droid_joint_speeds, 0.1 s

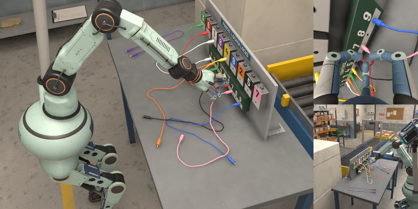R joints 22 25 102 100 19 75, 623 -179 951, 74 1 -67, -67 12 -73, 17, tips 0 -16 133, 15 8 133, -15 9 133. Torso joints 218. Base. Camera 71 -1322 2088, 16 70 -70, 96 -28 -6

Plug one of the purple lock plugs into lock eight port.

[0.17, -0.67, 0.69, -0.05, 0.07, 0.03, 0.88, 0.000, 0.000, 0.000, 0.000, 0.000, 0.000, 0.000, 0.000, 0.000, 0.000, 0.000, 0.000, 0.00]
